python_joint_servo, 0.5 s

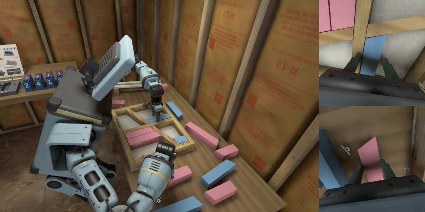R joints 107 65 -82 124 86 -92 44, 415 -293 45, 0 0 -100, -26 97 0, 49. L joints 134 37 -111 114 98 -75 87, 450 155 62, 0 0 -100, -24 97 0, 62. Torso joints 401. Base. Camera 284 -762 843, 16 79 -59, 98 -17 4
right.servo_j([1.865, 1.132, -1.426, 2.166, 1.497, -1.598, 0.768])
right.gripper.move(0.049)
left.servo_j([2.344, 0.653, -1.941, 1.997, 1.715, -1.306, 1.525])
left.gripper.move(0.062)
torso.move(0.401)
base.move(0.000, 0.000, 0.000)

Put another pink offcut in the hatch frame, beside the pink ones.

right.servo_j([1.899, 1.131, -1.397, 2.171, 1.543, -1.641, 0.773])
right.gripper.move(0.047)
left.servo_j([2.364, 0.658, -1.923, 2.000, 1.739, -1.330, 1.521])
left.gripper.move(0.063)
